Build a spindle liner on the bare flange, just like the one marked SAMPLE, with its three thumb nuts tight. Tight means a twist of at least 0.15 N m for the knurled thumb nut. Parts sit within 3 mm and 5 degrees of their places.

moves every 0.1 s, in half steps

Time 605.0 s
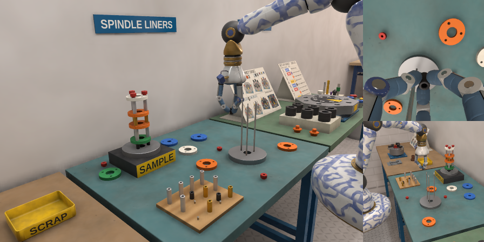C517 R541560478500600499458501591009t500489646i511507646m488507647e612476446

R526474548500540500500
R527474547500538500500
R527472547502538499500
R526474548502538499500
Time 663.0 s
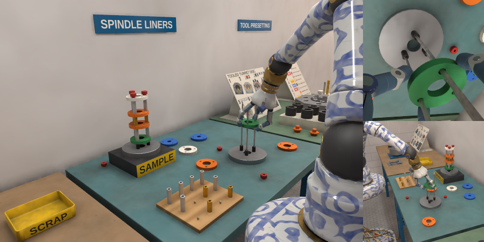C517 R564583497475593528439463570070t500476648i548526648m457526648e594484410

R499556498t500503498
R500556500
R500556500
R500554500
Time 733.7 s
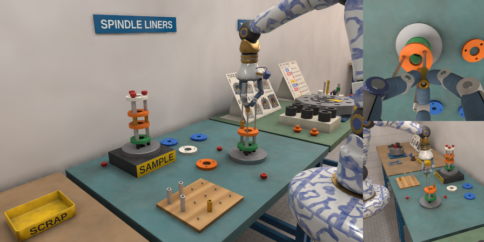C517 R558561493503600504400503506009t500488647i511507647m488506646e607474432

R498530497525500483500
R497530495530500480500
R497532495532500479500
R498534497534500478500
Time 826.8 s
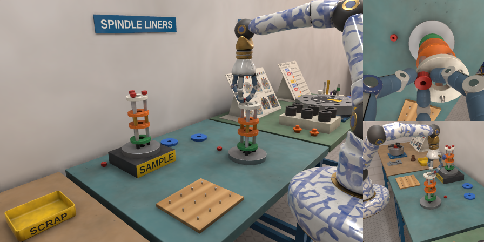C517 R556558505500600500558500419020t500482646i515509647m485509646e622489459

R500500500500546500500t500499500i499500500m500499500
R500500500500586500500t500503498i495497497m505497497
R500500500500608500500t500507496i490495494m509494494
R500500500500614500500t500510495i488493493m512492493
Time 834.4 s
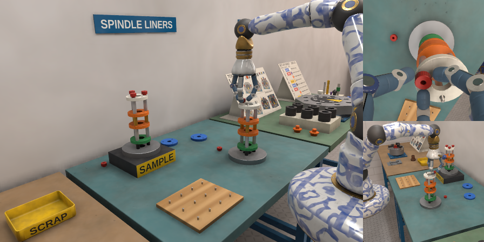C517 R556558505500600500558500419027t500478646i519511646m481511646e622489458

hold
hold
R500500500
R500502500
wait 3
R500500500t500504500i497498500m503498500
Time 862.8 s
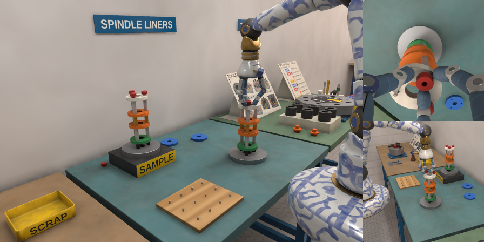C517 R558558493500600500404500527028t500478647i519511647m481511646e612475436

R500500500500388500500
R500500500500388500500e521510520
R500500500500388500500
R498500501500388500500
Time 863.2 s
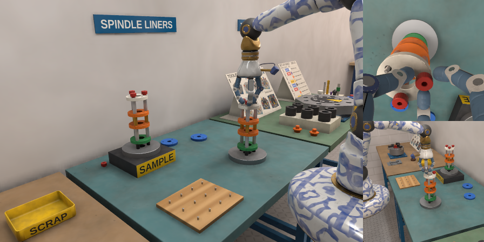C517 R558558493500600500414500449028t500478647i519511647m481511646e616476439

R497500499500388500500
R499500498500388500500
R500500500500388500500
R499500498500388500500e531520533
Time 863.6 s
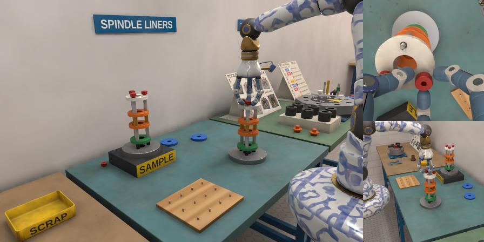C517 R558558493500600500478500402028t500478647i519511647m481511646e621479444

R499500498500388500500
R502500499500388500500
R502500499498396501500
R500500500498434501500
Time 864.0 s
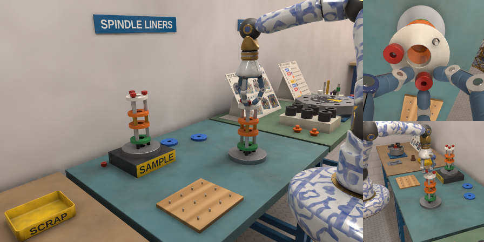C517 R558558493500600500555500416028t500478647i519511647m481511646e627484451

R500500500500474500500
hold
hold
Rt500503500i498498500m502499500
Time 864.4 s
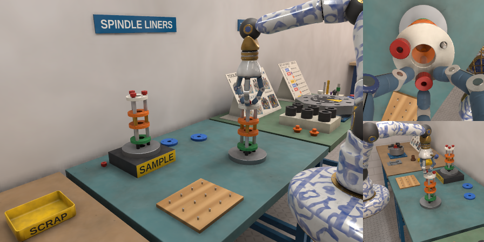C517 R558558493500600500564500423028t500478647i519511647m481511646e628485452

R500498500t500505500i496497500m504498500
hold
R500498500500508500500t500505500i495498500m504497500
R500500500500546500500t500501500i495498500m504497500
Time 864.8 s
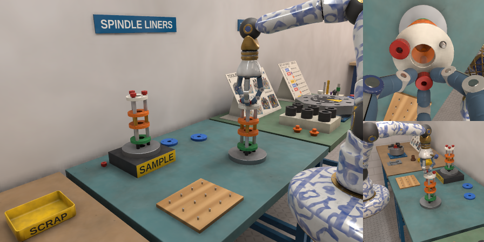C517 R558558493500600500560500420019t500483647i516509647m485509647e628485452

R499500498500588500500i499500500m504497500
R501498497500608500500t500503499i497499498m502499499
R499498498500612500500t500507497i492497495m506496496
R501500502500614500500t500511495i488493493m509493494
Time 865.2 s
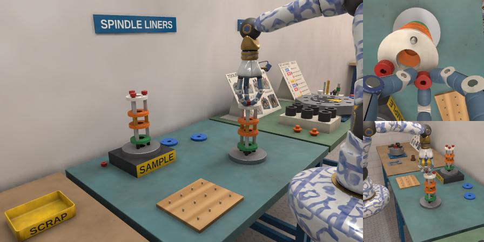C517 R558558493500600500487500401017t500483647i514508646m487509646e622480445

R500500500500614500500t500512494i487493493m510492493
R500498500500612500500t500511495i489492494m510492494e477488476
R500498500500612500500
R500498500500614500500
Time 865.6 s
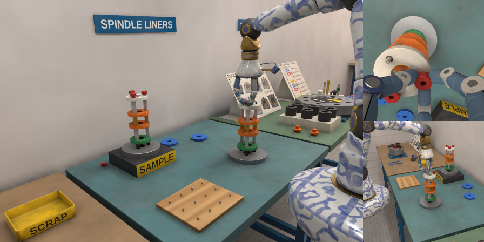C517 R558558493499600500418500442016t500483647i514508646m488508646e617477440

R499498498499612498500
R501498497499612498500
R501498497500612500500
R501498497500614500500
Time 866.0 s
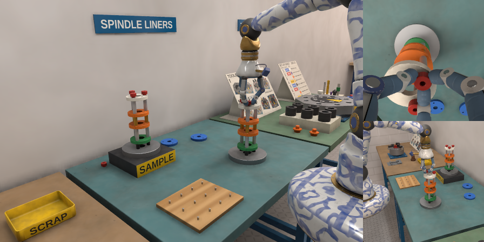C517 R558558493500600500402500520016t500483647i513508646m487508646e612475436

R499498498500614500500i491492495m510491494e492496493
R499498498500614500500
R499498498498612501500
R499498498498612501500
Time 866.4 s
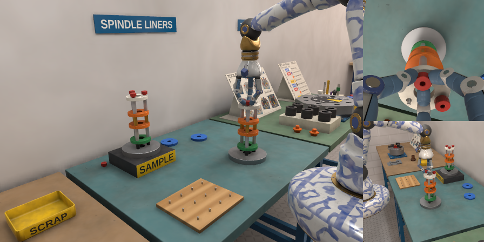C517 R558558493499600500448500585016t500483647i513508646m487508646e610474434

R499498498500612500500
R498498497500612500500
R498498497500614500500i492491495
R498498497499614498500
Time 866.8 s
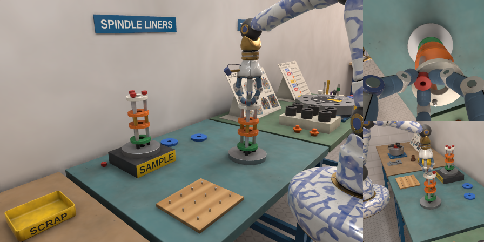C517 R558558493499600500527500596016t500484647i513508646m487508646e608474432

R496498498499612498500
R496498498500612500500
R496498498500612500500
R496498498500612500500e498500497
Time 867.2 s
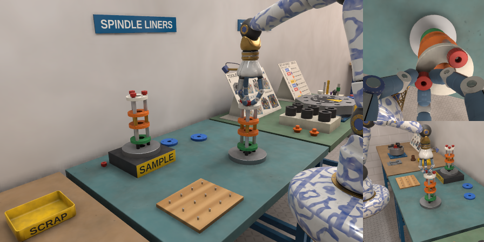C517 R558558493500600500589500546016t500484646i514509646m487509646e605473431

R497498499500612500500
R497498499500612500500
R497498499500614500500
R497498499500614500500
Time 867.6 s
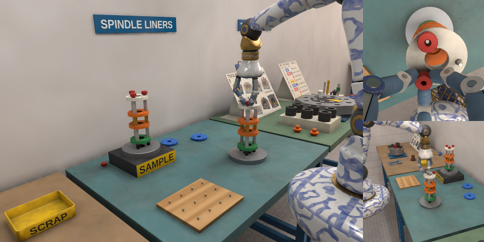C517 R558558493499600500594501467016t500484647i514508647m487509646e604473430

R497498499500606500500
R497498499500566500500
R498498501500526500500
Ri490491494m508490494
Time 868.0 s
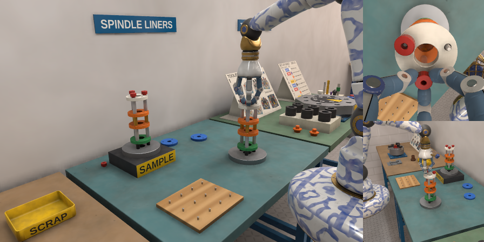C517 R558558493499600500573501432016t500484647i515508647m488508646e603473429

hold
Rt500508496i493493496m507493495
R498498501500494500500t500503499i497498499m502497499
R498498501500482500500t500499500i501500500m500501500
R498498501500446500500t500499500i501500500m499501500
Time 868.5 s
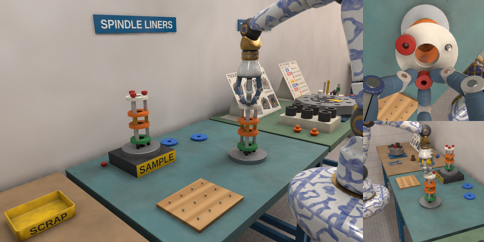C517 R558558493499600500576501435018t500483647i515509647m487509647e603473429

R498498501500410500500t500498500i502500500m498501500
R500500500500390500500t500497500i502500500
R500500500500386500500t500496500i503501499m497502500e512502509
R500500500500388500500
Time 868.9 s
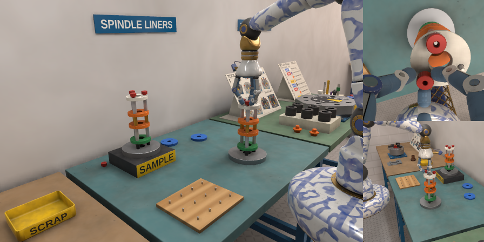C517 R558558493500600500600500502023t500480647i518510647m485510647e605473430

R501500502501388502500
R500500500501388502500m498500500
R500500500500388500500
R500500500500388500500i499500500
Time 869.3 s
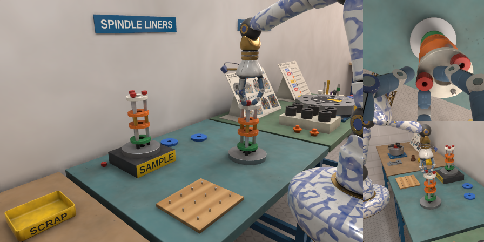C517 R558558493500600500567500574028t500478647i520511646m482511647e606474431

R500500500500388500500m499500500
R502498499500388500500
R502500499500388500500e513502511
R500500500500388500500
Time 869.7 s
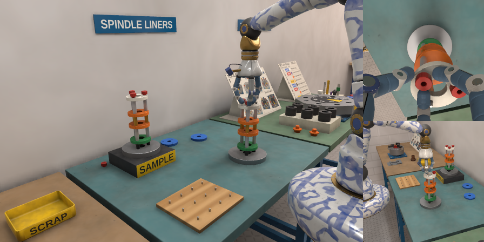C517 R558558493500600500492500600027t500478647i519511646m482511647e608474432

R500500500500388500500
R500500500500388500500
R500500500498388501500
R501500502500388500500
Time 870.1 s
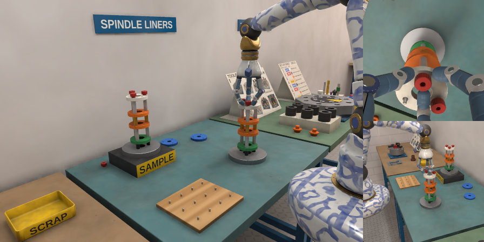C517 R558558493500600500422500563027t500478647i519511646m481511647e610474434

R501500502500388500500e518506515
R500500500500388500500
R500498500500388500500
R499498498500388500500
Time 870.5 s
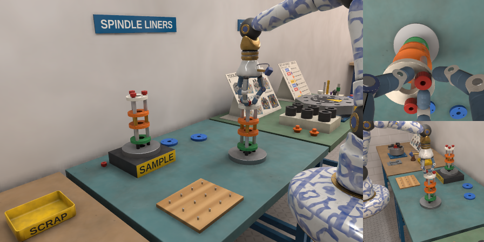C517 R558558493500600500401500487027t500478647i519511646m481511647e614475437

R500500500500388500500
R501500502500388500500e525510523
R500500500501388502500
R500500500501388502500
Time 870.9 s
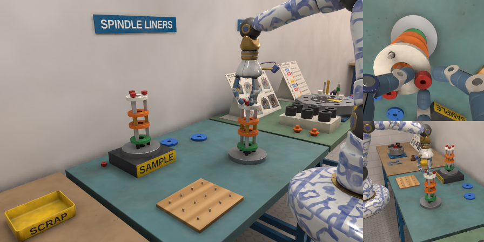C517 R558558493500600500441500419027t500478647i519511646m481511647e618477441

R499500498500388500500
R500500500500388500500
R501500502500388500500e533524536
R502500499500388500500
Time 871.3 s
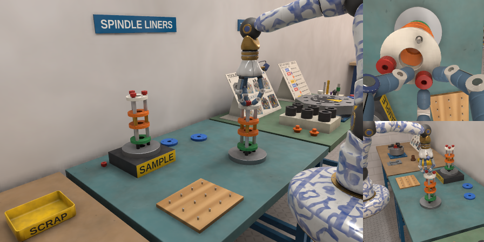C517 R558558493500600500519500402027t500478647i519511646m481511647e624481447

R500500500500396500500
R500500500500434500500
R500500500500474500500
hold
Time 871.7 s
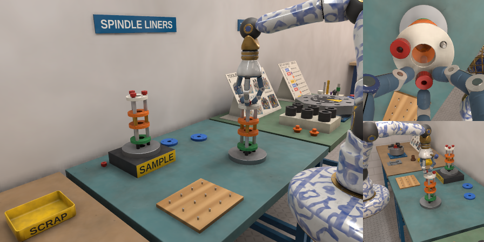C517 R558558493500600500564500423027t500478647i519511646m481511647e628484452

hold
R501500502t500503500i498499500m502498500
R503502501t500506500i496498500m504497500
Rm504497500
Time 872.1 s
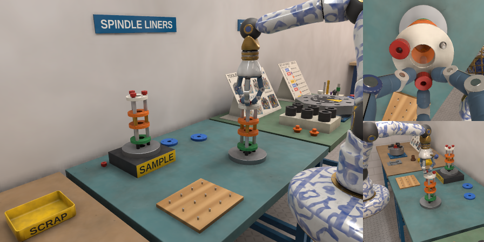C517 R558558493500600500564500423022t500482647i517510647m483509647e628485452

R500500500500508500500t500506500i496498500m505497500
R500500500500546500500t500500499i496498500m505497500
R500500500500586500500i498499500m501500499
R500498500500608500500t500506498i495498498m505497497
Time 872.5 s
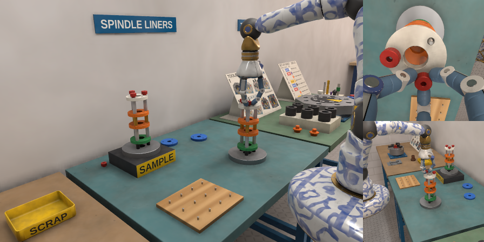C517 R558558493500600500527500404019t500482647i515508647m486509647e625482449

R500498500500614500500t500510496i491496495m509494494
R500498500500614500500t500512495i487493492m513491492
R499498498500612500500
R500498500500612500500i488493493m512491493
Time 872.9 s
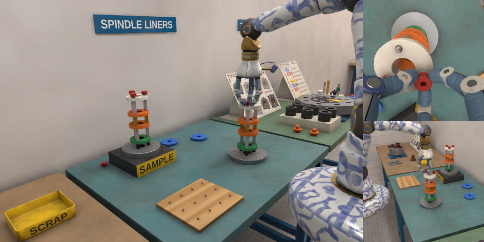C517 R558558493500600500448500414016t500484647i514508646m487509646e619477441

R500498500500612500500e480492482
R500498500500614500500
R500498500497614499500
R500498500497612499500
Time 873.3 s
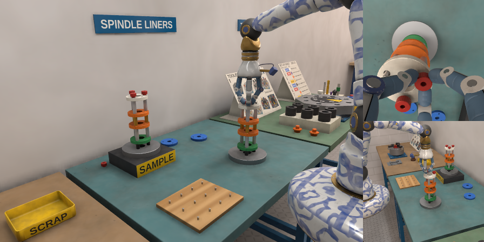C517 R558558493500600500402499480016t500484646i514508646m487510646e615476438

R500498500500612500500
R500498500502612499500
R500498500500612500500
R500498500500612500500
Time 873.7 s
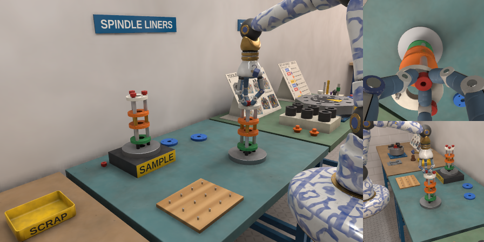C517 R558558493499600500418500557016t500484646i514508646m487510646e611474434

R500498500500614500500t500511495i488494494m510490494
R500498500500614500500e494498497
R500498500500614500500
R500498500500612500500
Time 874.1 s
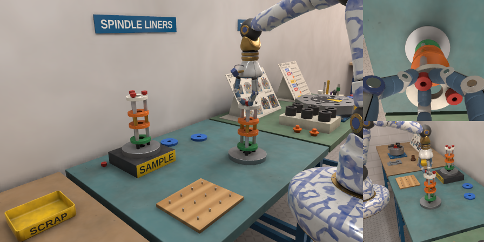C517 R558558493500600500486500599016t500484646i514508646m487509646e609474433

R500498500500612500500
R500498500500614500500
R500498500500614500500
R500498500500612500500
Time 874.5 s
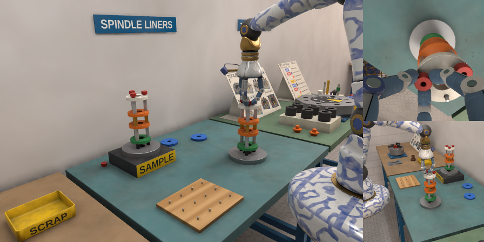C517 R558558493500600500563500578016t500484646i514508646m487509646e606473431

R500496500500612500500
R499496498500614500500
R499498498500614500500
R500498500500612500500
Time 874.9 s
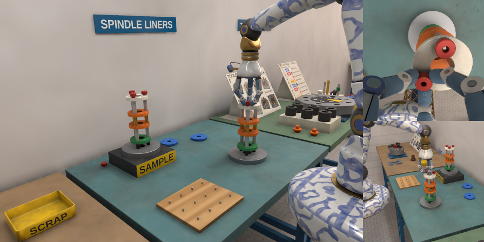C517 R558558493499600500600501507016t500485646i514508646m487509647e605473430

R500498500500612500500e499500498
R500498500499614498500
R500496500499606498500
R499496498500568500500
